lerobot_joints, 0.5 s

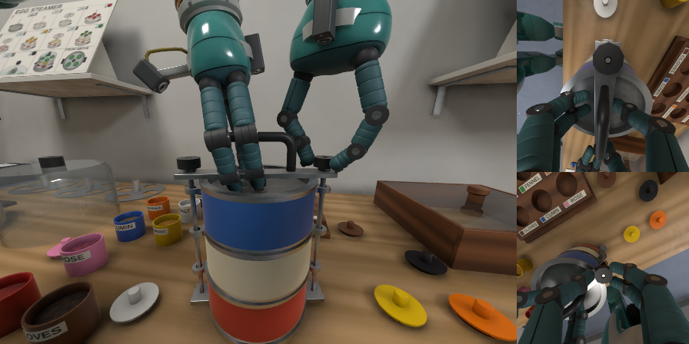R joints 98 40 -63 101 99 -100 -161, 405 -32 200, 0 -1 -100, -44 -90 1, 19, tips 0 -20 146, 12 17 147, -12 16 146. L joints 92 53 -63 113 -80 85 91, 388 56 180, 0 -20 -98, 98 18 -4, 29, tips 0 21 144, 12 -26 144, -12 -24 146. Torso joints 483. Base. Head 9 14. Camera 199 14 229, 96 14 -24, 15 -99 0
{"right_j1.pos": 98.2, "right_j2.pos": 40.2, "right_j3.pos": -63.0, "right_j4.pos": 100.7, "right_j5.pos": 98.7, "right_j6.pos": -100.3, "right_j7.pos": -161.4, "right_grip.pos": 15, "right_thumb_x.pos": 0.0, "right_thumb_y.pos": -19.8, "right_thumb_z.pos": 145.7, "right_index_x.pos": 11.5, "right_index_y.pos": 17.2, "right_index_z.pos": 146.8, "right_middle_x.pos": -11.5, "right_middle_y.pos": 16.4, "right_middle_z.pos": 146.3, "left_j1.pos": 92.0, "left_j2.pos": 53.1, "left_j3.pos": -62.8, "left_j4.pos": 113.2, "left_j5.pos": -79.6, "left_j6.pos": 85.4, "left_j7.pos": 90.8, "left_grip.pos": 23, "left_thumb_x.pos": 0.0, "left_thumb_y.pos": 20.9, "left_thumb_z.pos": 143.6, "left_index_x.pos": 11.5, "left_index_y.pos": -26.4, "left_index_z.pos": 144.4, "left_middle_x.pos": -11.5, "left_middle_y.pos": -24.0, "left_middle_z.pos": 146.4, "t1.pos": 483.0, "forward.pos": 0.0, "left.pos": 0.0, "turn_left.pos": 0.0, "pan.pos": 8.5, "tilt.pos": 14.3}

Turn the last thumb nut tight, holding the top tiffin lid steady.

{"right_j1.pos": 99.8, "right_j2.pos": 41.0, "right_j3.pos": -65.0, "right_j4.pos": 100.6, "right_j5.pos": 99.6, "right_j6.pos": -98.5, "right_j7.pos": -124.8, "right_grip.pos": 0, "right_thumb_x.pos": 0.0, "right_thumb_y.pos": 7.3, "right_thumb_z.pos": 132.1, "right_index_x.pos": 11.5, "right_index_y.pos": -3.6, "right_index_z.pos": 137.6, "right_middle_x.pos": -11.5, "right_middle_y.pos": -4.3, "right_middle_z.pos": 136.9, "left_j1.pos": 91.1, "left_j2.pos": 53.1, "left_j3.pos": -63.5, "left_j4.pos": 113.5, "left_j5.pos": -81.0, "left_j6.pos": 84.6, "left_j7.pos": 90.7, "left_grip.pos": 26, "left_thumb_x.pos": 0.0, "left_thumb_y.pos": 25.7, "left_thumb_z.pos": 145.5, "left_index_x.pos": 11.5, "left_index_y.pos": -25.7, "left_index_z.pos": 146.4, "left_middle_x.pos": -11.5, "left_middle_y.pos": -23.6, "left_middle_z.pos": 146.4, "t1.pos": 482.5, "forward.pos": 0.0, "left.pos": 0.0, "turn_left.pos": 0.0, "pan.pos": 8.6, "tilt.pos": 14.3}
